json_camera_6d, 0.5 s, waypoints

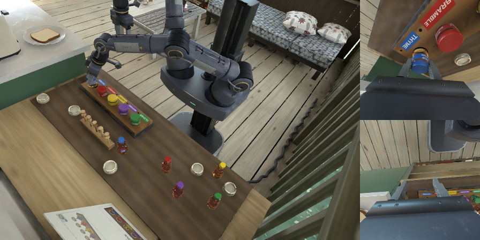R -284 -414 1069, -13 64 76, 75 56 -35, 68. L -432 -201 1041, -52 54 66, -6 75 -66, 43. Base. Camera 1577, 13 -64 -75
{"right": {"position": [-0.284, -0.414, 1.069], "rotation": [0.650, -0.521, 0.554, 0.749, 0.563, -0.350], "gripper": 0.068}, "left": {"position": [-0.432, -0.201, 1.041], "rotation": [0.850, 0.380, 0.365, -0.056, 0.753, -0.655], "gripper": 0.043}, "base": [0.000, 0.000, 0.000]}

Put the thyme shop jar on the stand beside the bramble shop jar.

{"right": {"position": [-0.284, -0.414, 1.069], "rotation": [0.650, -0.520, 0.554, 0.749, 0.563, -0.350], "gripper": 0.068}, "left": {"position": [-0.433, -0.192, 1.051], "rotation": [0.850, 0.380, 0.365, -0.055, 0.753, -0.656], "gripper": 0.033}, "base": [0.000, 0.000, 0.000]}
